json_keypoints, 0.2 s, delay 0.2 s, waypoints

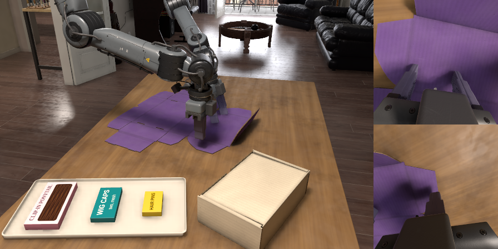R 501 -170 55, 0 1 -100, 3 -100 -1, 0. L 468 48 19, 34 0 -94, 0 -100 0, 70. Base. Camera 902 -964 552, -43 77 -46, 87 49 -1
{"right": {"points": [501.0, -171.5, 174.7, 501.1, -160.1, 54.9, 501.6, -180.1, 54.6]}, "left": {"points": [427.7, 48.4, 131.6, 468.1, 3.3, 18.6, 468.2, 93.2, 18.6]}, "base": [0.0, 0.0, 0.000]}

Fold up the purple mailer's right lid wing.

{"right": {"points": [515.0, -192.7, 144.7, 516.0, -179.1, 25.0, 515.9, -199.1, 24.4]}, "left": {"points": [425.2, 49.6, 122.8, 465.6, 4.6, 9.8, 465.8, 94.6, 9.8]}, "base": [0.4, 0.0, 0.000]}
